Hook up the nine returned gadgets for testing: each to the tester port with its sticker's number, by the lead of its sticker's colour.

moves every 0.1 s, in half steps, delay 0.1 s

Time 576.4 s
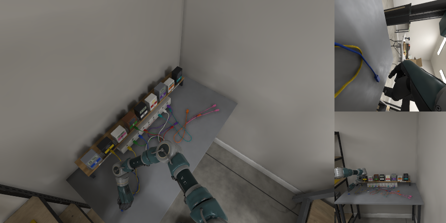C556 R440767271452571448574501433016t515525624i515569625m506544574r490540566l479539559e505680313

hold
R503500499
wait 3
R503518493
R506540485
R506548485
R506540491500500500500
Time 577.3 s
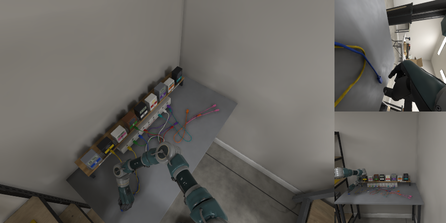C556 R440772269453571448574500433016t515525624i515569625m506544574r490540566l479539559e504684311

R504522495
hold
hold
hold
R501500498t500505500i500495500
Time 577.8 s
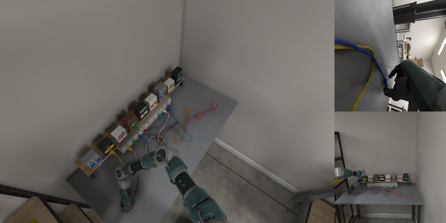C556 R441776269453571448574500433016t515525624i515569625m506544574r490540566l479539559e503686310

R502504501500498500500
R502506501t500505500i500495500
R503504499500498500500t500504500i500494500
R503502499t500504500i500494500
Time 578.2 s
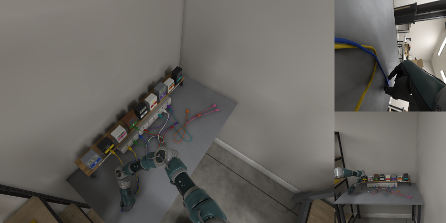C556 R441777269453571447575500434008t515531624i515563626m506544574r490540566l479539559e502687309

R503502499t501505500i501494500
R501504498500500500500t500505500i501493500
R500504500t500505500i501492499
R500502500t500501500
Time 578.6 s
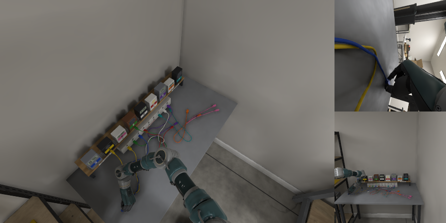C556 R441777269454570446575500434002t515535625i515560627m506544574r490540566l479539559e502687308

Rt501507497i502488496m500500499r500500499
Rt502513495i503482493m500500497r500500497l500500498
Rt502519493i504479491l501500497
Rm500500497r500500497
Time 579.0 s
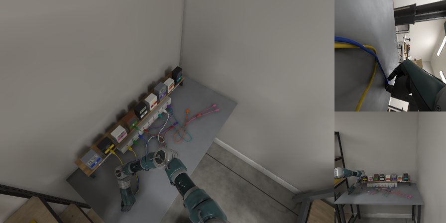C556 R441777269454570446575499434000t515536624i516558626m506544572r490540564l479539558e502687308

Rm500500497r500500497l501501497
Ri503480492m500500497r500500497
R503490499t503521492i504477490m500500497r500500497l500500498
R500472500t503522491i504476490m500500497r500500497l500500498
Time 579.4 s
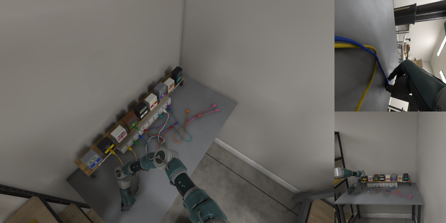C556 R441777269454571446575500434000t515536624i516558626m506544569r490540561l479540555e503687309

R495450507501510503500t503519493i504479492m500500497l500500498
R486434520499526502500t502513496i502486495m500500497r500501497l500501498
R473428536500544500500t502511497m500500497l500501498
R461434549500558500500t504513496i498484494
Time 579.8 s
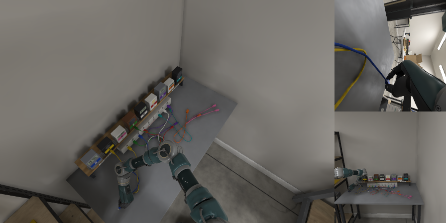C556 R437765274444571456562500422001t514535624i517558626m507544565r490541557l479541552e510679315

R452444556500566500500t504512496i501487495m500501498r499501499l500501499
R449454557499570502500t504515495i503485495
R447458556499572502500t503518494i503483494r500502499
R449462557499572502500t502520493i503481493
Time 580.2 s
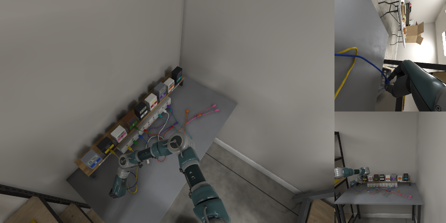C556 R425755288430571489516500401001t516535624i516557626m507545563r490542556l478542551e520674320

R447468558499570502500t502522492i503479491
R445472558500570500500t503523490i505476489
R446476554500568500500
R448478550502564501500
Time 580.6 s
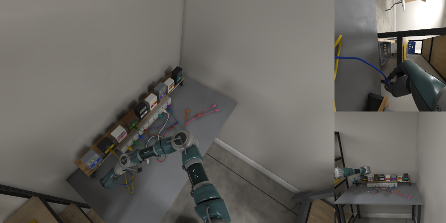C556 R414749303434571524466500406001t516535624i516557626m507545563r490543556l478542551e521670321

R456482541502554501500t502523491
R467484528502540501500
R483492517502524501500
Rt503520493i504480492r499501500
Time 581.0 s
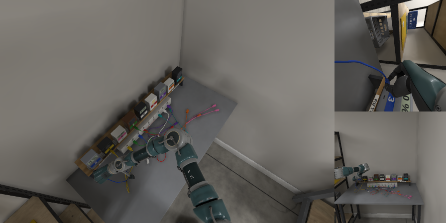C556 R407746310444570543439500421001t516535624i516557626m507545563r490543556l478542551e513662319

Rt502513496i502487495
Rt501511496i500489496
Rt502511497
Rt503511497
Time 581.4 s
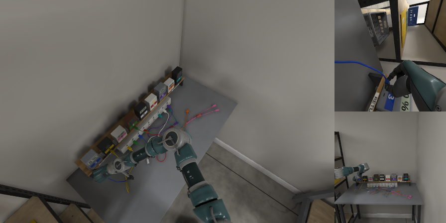C556 R407746311444570544438500421001t515535624i516558626m507545563r490543556l478542551e513662319

R501496496
R501496496
R502496494
hold
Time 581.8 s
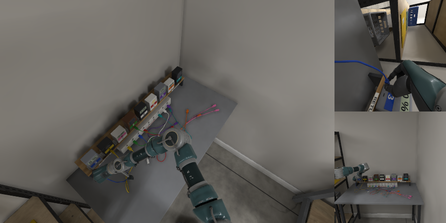C556 R407746311444570544438500421002t516535625i516558626m507545563r490543556l478542551e513662319

hold
hold
R504506510501498498500
R507514526501494496500t500511497i501490497
R504514534501494496500
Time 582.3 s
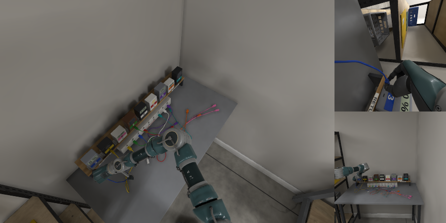C556 R407747312444570544439501421002t516535625i516558626m507545563r490543556l478542551e514664319

R498512532501494496500i502490497
R494506521t501510497
R492500510
hold
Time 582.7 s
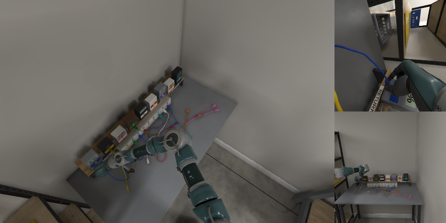C556 R406750318444571542442503418001t516535625i516559626m507545563r490543556l478542551e513667319

hold
hold
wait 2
R503496499
hold
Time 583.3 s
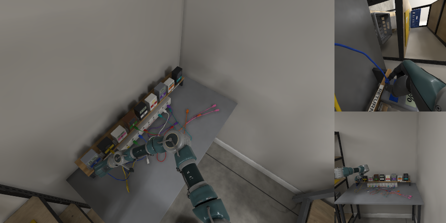C556 R406750319444571542442503419001t516535625i516559626m507545563r490543556l478542551e513667319

hold
hold
R501496496497498501500
R500494496495498502500
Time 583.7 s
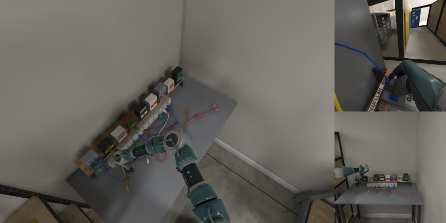C556 R406749319444571541443502418001t516535625i516559626m507545563r490543556l478542551e514668319

R498494499495498502500
R497494501
R499498502
R504498501
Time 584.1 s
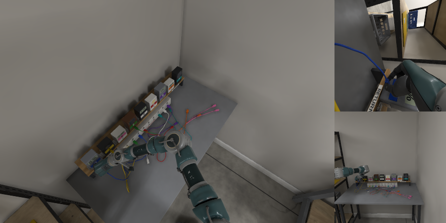C556 R405749319443572539443500418001t516535625i516559626m507545563r490543556l478542551e514669319

R506498502
R506498502
R502500501
R497498497
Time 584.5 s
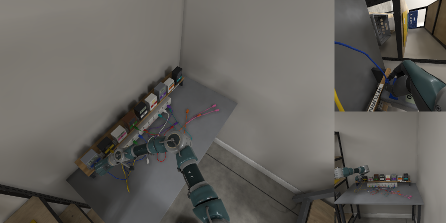C556 R406749320443572539443500418001t516535625i516559626m507545563r490543556l478542551e515670319

R495498491
Ri501488496
R499500497t500512496i502486495
R502500501501498498500t499509497i501489497
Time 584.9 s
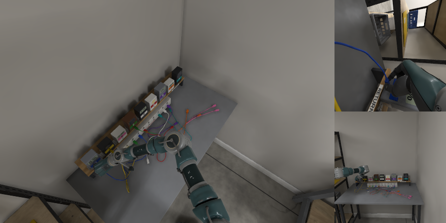C556 R405750319443572539443500418001t517535625i516558626m507545563r490543556l478542551e514670319

R503498503t499511496i502487496
R503498503t499513496i502485495
R501498503502500501500t500515495i503483494
R497496501t501517494i503481493
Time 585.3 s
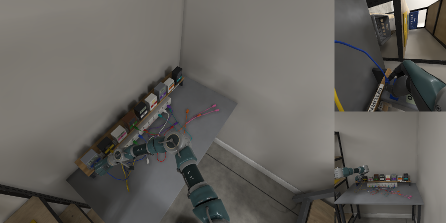C556 R405750320443572539444500417001t516536624i516558626m507545563r490543556l478542551e514670319

Rt502519493i504480492
Ri504479491
hold
Rt501519493
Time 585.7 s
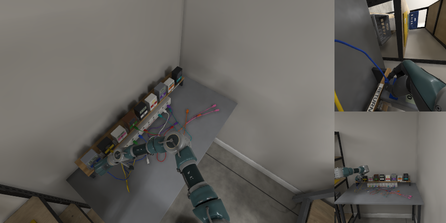C556 R405750320443572539444501417001t516536624i520557626m507545563r490543556l478542551e514670319

hold
Rt502523490i501476489
R495496502503498499500t503532485i502468483
R493496506503496499500t504533484i504467482
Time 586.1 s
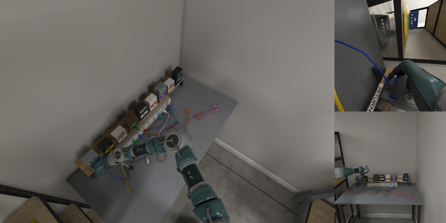C556 R405749320443572539445501417000t516536624i516557626m507545563r490543556l478542551e513669319

R494494510499496502500
R493494512497498503500
R493500512505498498500
R491502512516498491500
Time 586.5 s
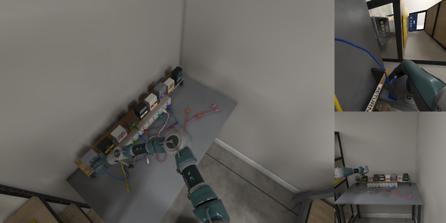C556 R404749320442573537448501415000t519537624i516558626m507545563r490543556l478542551e512670318

R489498511516498491500t500531485
R490492513508500497500
R494498515493502506500
R496502516483502515500
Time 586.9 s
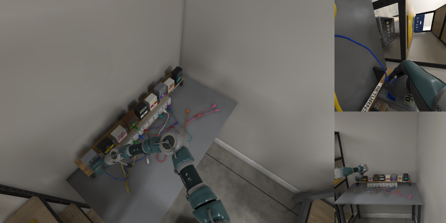C556 R403749321443573539449506414000t521538623i516558626m507545563r490543556l478542551e510668318

R497502518t496530485
R494496515499502504500
R490496513510504496500t496528486i507464481
R490500513516504491500
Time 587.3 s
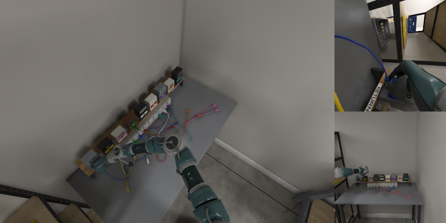C556 R404749321442573536449501414000t520539623i516559626m507545563r490543556l478542551e511671318

R490500515510502497500
R491498516501502503500
R493500519499504504500t499529486
R493500517
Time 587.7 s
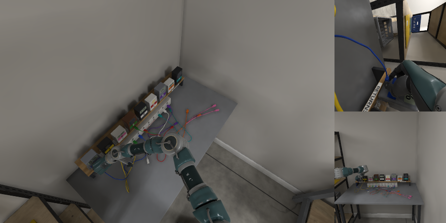C556 R403749321443573537449504414000t521540623i516560627m507545563r490543556l478542551e511670318

R493500517501502503500
hold
hold
R500500504502502501500
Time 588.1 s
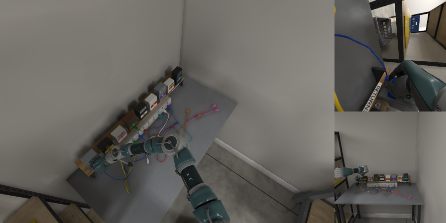C556 R403749321442573537449503414000t522540623i515560627m507545563r490543556l478542551e511670318

R501502509502504501500
hold
R503502510
hold
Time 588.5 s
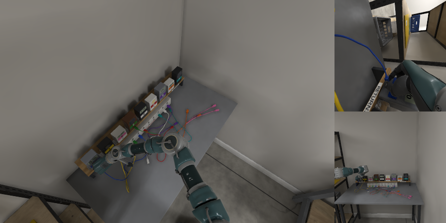C556 R404749321442573537449503414000t522540623i515560627m507545563r490543556l478542551e511670318

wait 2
R500500511
R499500514
R498500516501502503500
R499500519495502507500t497527486
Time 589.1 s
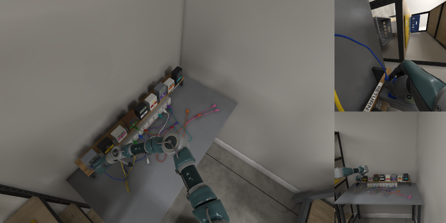C556 R403749321442573537449503414000t522540623i515560627m507545563r490543556l478542551e511671318

R497500518499504504500
R493500517511504494500
R493498517
R494496519496504505500t497526487i508462480
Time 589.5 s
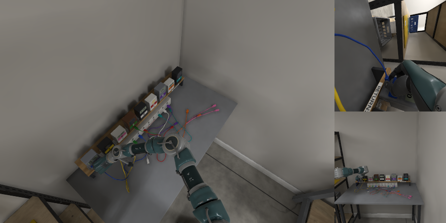C556 R403749321443573538449505414000t522541622i515561627m507545563r490543556l478542551e510669317

R498500521
R496504520510502497500
R494504519519502490500
R494496519514504493500t496523488
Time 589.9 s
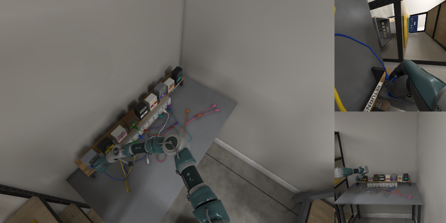C556 R403749322443573538450505414000t522542622i515562627m507545563r490543556l478542551e509669317

R494498519501504503500t497525487
R496504520487504512500
R497506523487504512500
R496500522500504504500
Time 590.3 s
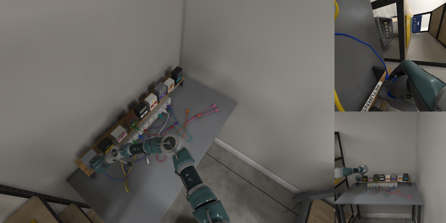C556 R403749322441573535450500414000t523543621i515562627m507545563r490543556l478542551e511673317

R494496519510504497500
R495498517
hold
hold
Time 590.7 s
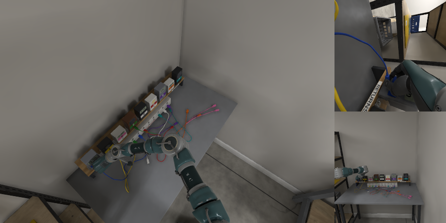C556 R403749322442573536450503414000t524544621i515563627m507545563r490543556l478542551e511671317

R500500500499504502500
R499502502499506502500
R499502502499506502500
R502500501501506503500
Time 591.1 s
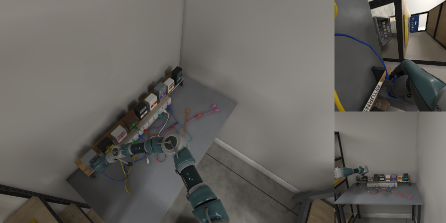C556 R403749322442573536448502414000t524544621i515563627m507545563r490543556l478542551e511671318

R502500501
hold
hold
R501498496500500500500
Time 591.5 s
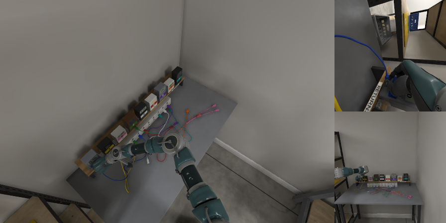C556 R403749322442572538447501415000t524544621i515562627m507545563r490543556l478542551e512671318

hold
hold
hold
hold
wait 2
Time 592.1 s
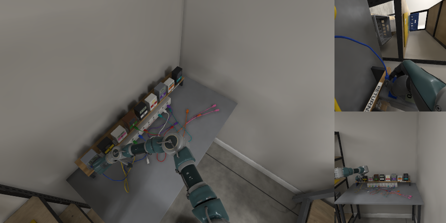C556 R403749321442572537447501415000t523544621i515562627m507545563r490543556l478542551e512671318

hold
Rt496517492i505471488
Rt499505498i501491498
Rt500499500i500501500
Rt500499500
R501496496t500499500i500502500
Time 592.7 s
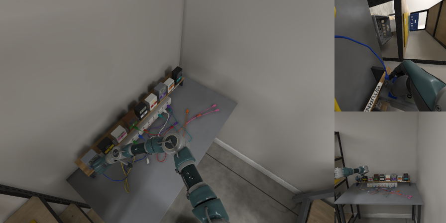C556 R403749321442572537447501415000t524542622i515564627m507545563r490543556l478542551e512671318

Rt499498500
Rt499497500i499503499
hold
hold
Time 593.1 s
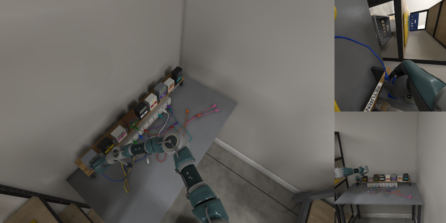C556 R403749321442572537447501415001t524539622i515566627m507545563r490543556l478542551e512671318

Rt496498501i500499499m500501503r500500503l500499501
R503498497t496498501
R507500492500504500500t495496502i501497500m500498507r500498505l501498505
R512502486501508503500t496496502i501497500m500499504r500499504l501499504
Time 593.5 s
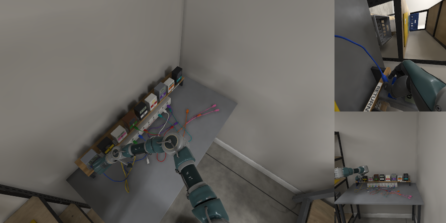C556 R403749321442572538447501415004t520537623i515566626m507546565r490543559l478541552e512670318

R518500477501510503500t496496501i500496500m500500503r501497504
R522502472501510503500m500500502r500498503l500500502
R519500473501510503500r500499503
R515500478501508503500m500500502r500500502l500500502
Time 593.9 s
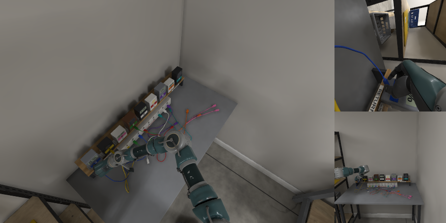C556 R407750317444571542441501420006t516532624i515563626m507544570r490540564l478539556e515668319

R510498487m499500502r500500502
Rm499500502l501500502
Rm500500502
Rm500500502
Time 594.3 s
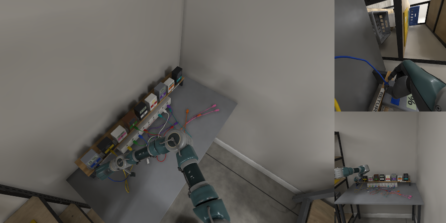C556 R408750315444571544438500421006t516532624i515562626m506544573r490540566l479539559e515668320

R500498496500502500500l500500501
R498504495501510503500
R494510493503518503500
R494514493503522503500
R491510494503522503500
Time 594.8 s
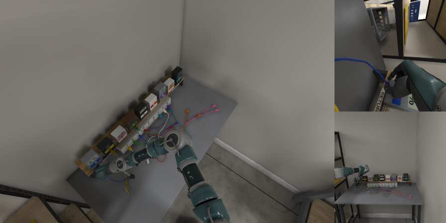C556 R407752315447569549432500427006t516532624i515562626m506544574r490540566l479539560e512668318

R493508497503518503500
R494504498503514503500
hold
R501498498
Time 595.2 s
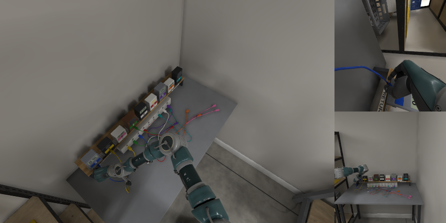C556 R406754315452567557423500436006t516532624i515562626m506544574r490540566l479539560e509668317

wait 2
Rt499499500i500498499
Rt499504500i501493499
Ri501494500
hold
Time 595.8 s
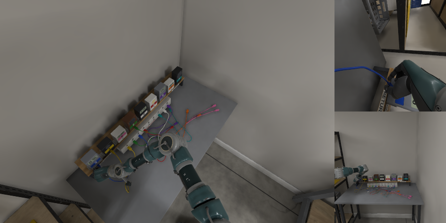C556 R406754316452567557423500436003t515533624i516558625m506544574r490540566l479539560e509668317

Rt500504500i500496500
Rt500499500i500494500
Rt500502499i500497499
Rt500507497i501494497m500500498r500500498l500500498
